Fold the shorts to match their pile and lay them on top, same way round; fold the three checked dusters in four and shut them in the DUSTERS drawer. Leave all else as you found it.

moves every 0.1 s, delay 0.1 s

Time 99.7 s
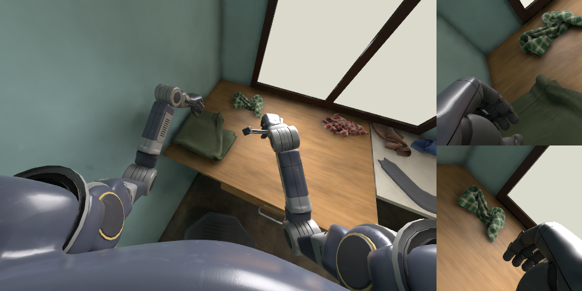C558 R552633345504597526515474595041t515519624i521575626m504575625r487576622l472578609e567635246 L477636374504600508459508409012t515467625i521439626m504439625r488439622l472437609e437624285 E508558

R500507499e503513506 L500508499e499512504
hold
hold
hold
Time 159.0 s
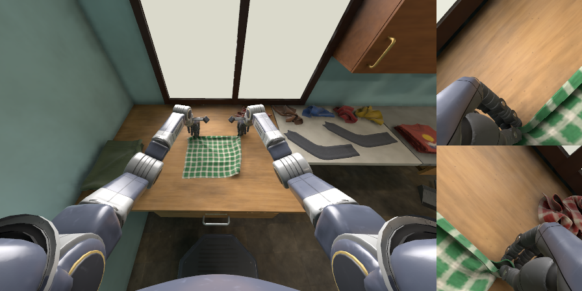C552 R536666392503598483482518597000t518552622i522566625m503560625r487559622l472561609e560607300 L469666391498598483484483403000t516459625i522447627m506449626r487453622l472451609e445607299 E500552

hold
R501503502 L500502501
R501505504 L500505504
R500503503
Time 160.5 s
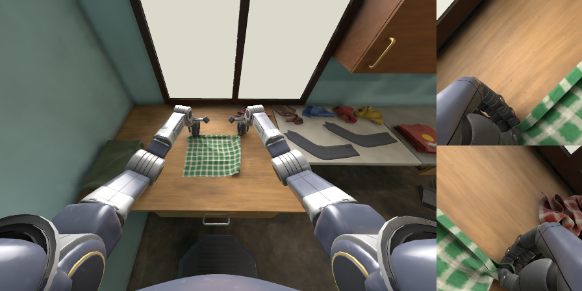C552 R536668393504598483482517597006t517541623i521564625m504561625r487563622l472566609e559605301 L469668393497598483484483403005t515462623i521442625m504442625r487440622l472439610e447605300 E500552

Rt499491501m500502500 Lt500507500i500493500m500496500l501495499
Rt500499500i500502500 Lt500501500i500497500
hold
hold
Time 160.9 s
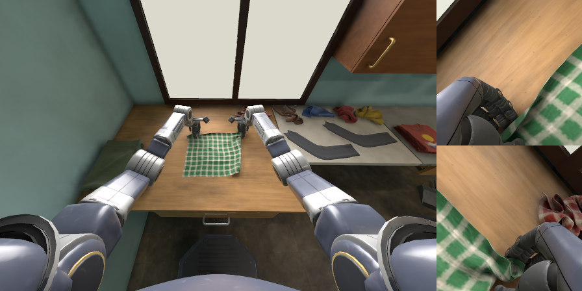C552 R536668394504598483482517597022t515528625i521564625m504565625r487565622l472567609e559605301 L469668393497599483484483403022t515472624i521434625m504435625r488435621l473433609e447605300 E500552

Rt500501500
Li500500501
Ri501501500
Li500501500
hold
Li500501500
Ri499500500
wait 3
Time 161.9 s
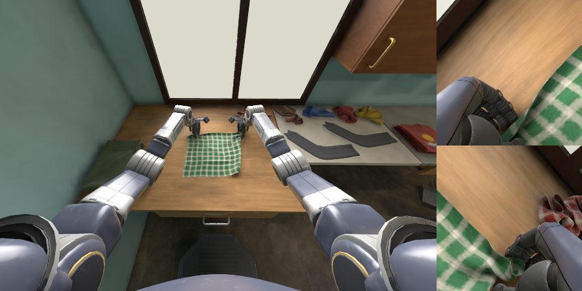C552 R536668394504598483482517597021t515528625i521565625m504565625r487565622l472567609e559605301 L469668393497599483484483403021t515471624i521435626m504435625r488435621l473432609e447605300 E500552

hold
R500498498 L499500497
hold
R500499498
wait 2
R500499501501500501500 L500499501501500500500
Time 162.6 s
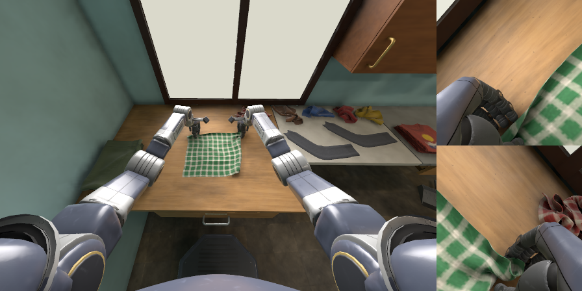C552 R536668393504598483482517597021t515529625i521565625m504565625r487565622l472567609e559605301 L469668393497599483484483403021t515471624i521435626m504435625r488435621l473432609e446606300 E500552

R501499504502500501500 L499499504502500500500
R501499507504500501500 L499499508504500499500
R501499509505500500500 L499499510505500499500
R501498510506500500500 L499498511506500499500i500499500
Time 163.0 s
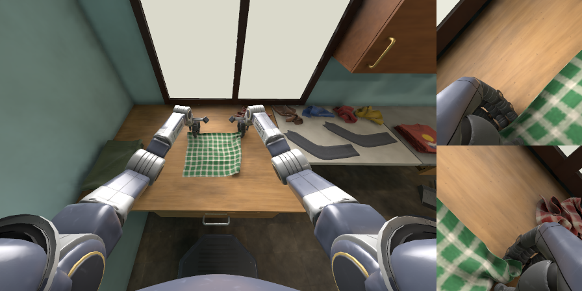C552 R537668396502599486482514597021t515529625i521565625m504565625r487565622l472567609e559604302 L469668395498599486484486402021t515471624i521436625m504435625r488435621l473432609e447605301 E500552

R501497510506500501500 L499497510506500499500
R502494508505500501500 L498494508505500499500
R503489505505500501500 L498489505505500500500
R504484501505500501500 L498485501505500500500
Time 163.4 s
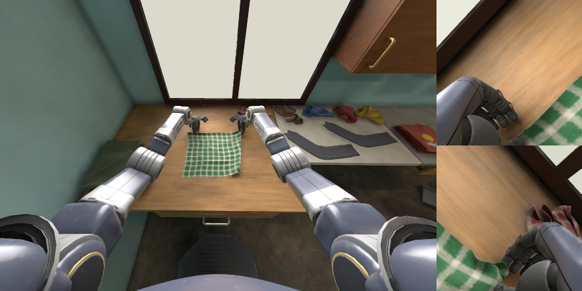C552 R537667401501600494481506598021t515528625i521565625m504565625r487565622l472567609e558603303 L468667400499600494484494401021t515471624i521435625m504435625r488435621l473432609e447603302 E500552

R506483495504499501500 L497483497504500499500
R508484484502496501500 L495482492502501499500
R509485475501494500500 L492484487
R509485471500493500500e519521481 L492484485500502500500
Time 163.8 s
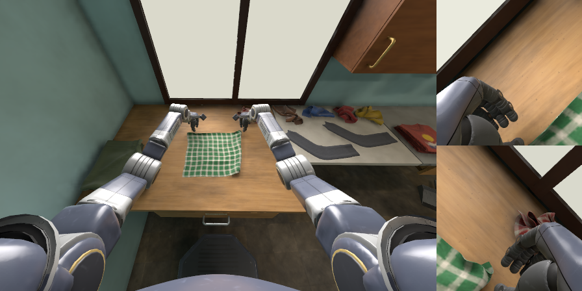C552 R540660399500600500479500598021t515529625i521565625m504565625r487565622l472567609e564609298 L467660400500600500483500401021t515471624i521435625m504435625r488435621l473432609e443608298 E500552

R510484471499493500500 L492484484500502500500
R510485471499493500500 L492485484500502500500e487507492
R510485471499493500500 L491485485
R510485471499493500500 L491484485500502500500
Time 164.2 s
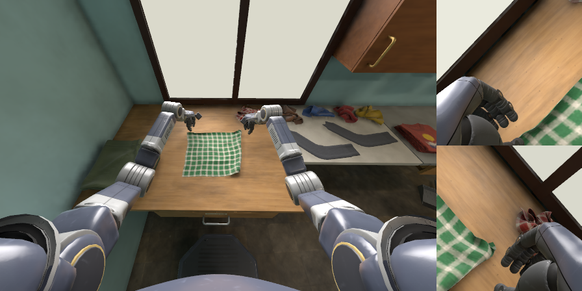C552 R544653387500600500469500595021t515529625i521565625m504565625r487565622l472567609e571618289 L463653394500600500481500402021t515471624i521435625m504435625r488435621l473432609e437613293 E500552

R510485472500493500500 L492485485
R510485472500493500500 L492485485499502500500
R510485472499493500500 L492485485499502500500
R510485472499493500500 L492484485
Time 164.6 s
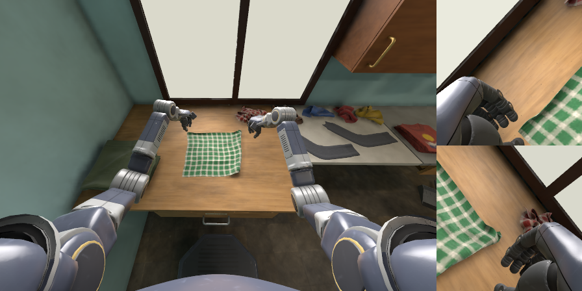C552 R549646375500600501459499591021t515529625i521565625m504565625r487565622l472567609e575623281 L460646387500600500478500402021t515471624i521435625m504435625r488435621l473432609e433616289 E500552

R509485473499494500500 L492485486500501500500
R508488477499495500500 L493488488500502500500
R506491484499496500500 L496491491
R503495492 L497495496
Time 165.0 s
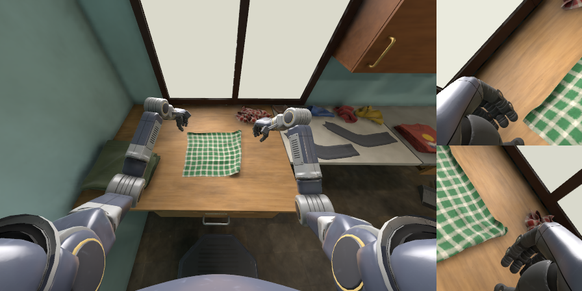C552 R553640364500600500451500587021t515529625i521565625m504565625r487565622l472567609e577626276 L456640382500600500476500403021t515471624i521435625m504435625r488435621l473432609e430617287 E500552

R501498498500499500500
hold
hold
hold
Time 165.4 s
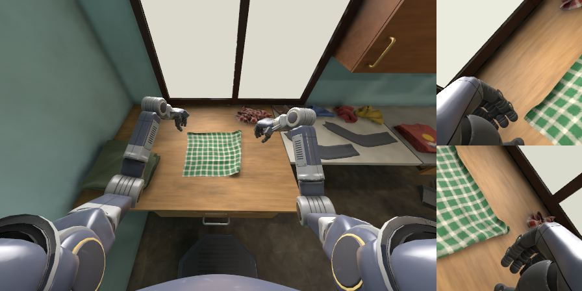C552 R554639362500600500449500586021t515529625i521565625m504565625r487565622l472567609e578626275 L455639381500600500475500403021t515471624i521435625m504435625r488435621l473432609e430617286 E500552

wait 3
L501499500
hold
L500499499
hold
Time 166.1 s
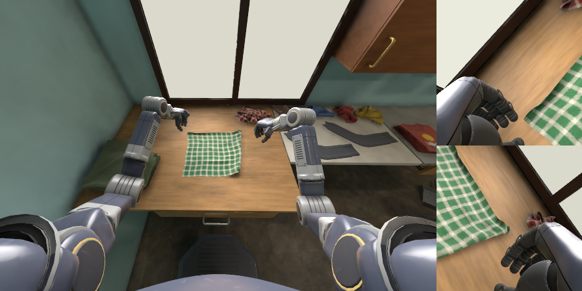C552 R554639362500600500449500586021t515529625i521565625m504565625r487565622l472567609e578626275 L456639381500600500475500403021t515471624i521435625m504435625r488435621l473432609e430617287 E500552

B502498495
B509494481
R501500499 B517488464
B523484453
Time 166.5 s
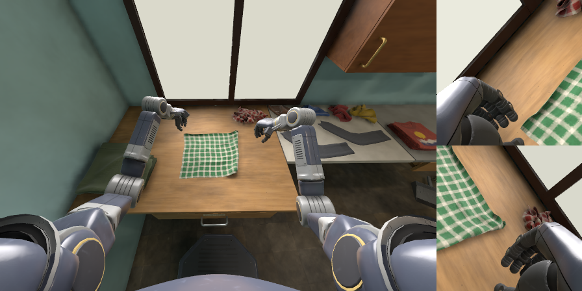C552 R554638363501600500449500586021t515529625i521565625m504565625r487565622l472567609e578626277 L456639382500600501475501403021t515471624i521435625m504435625r488435621l473432609e430618286 E500552

B523484452
B519488461
R498497496 B510493479
hold
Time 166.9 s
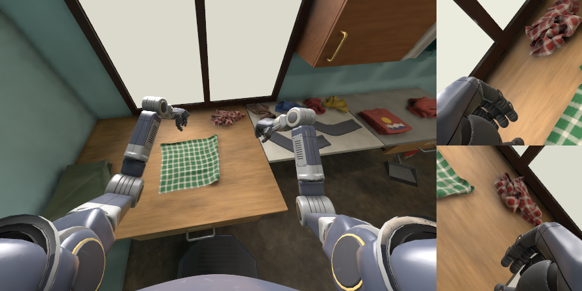C553 R553640361500600500449500586021t515529625i521565625m504565625r487565622l472567609e576626273 L455640380499600499475499403021t515471624i521435625m504435625r488435621l473432609e428617283 E500552

hold
hold
hold
hold
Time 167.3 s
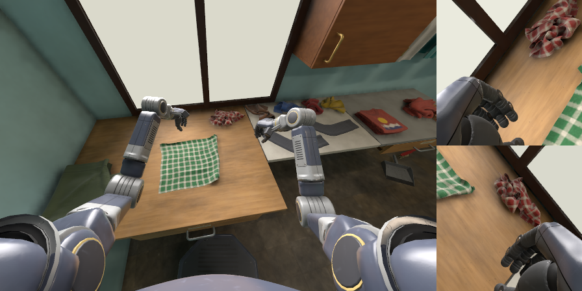C552 R554639362500600500449500586021t515529625i521565625m504565625r487565622l472567609e579626276 L456639381500600500475500403021t515471624i521435625m504435625r488435621l473432609e431618287 E500552

hold
hold
hold
hold
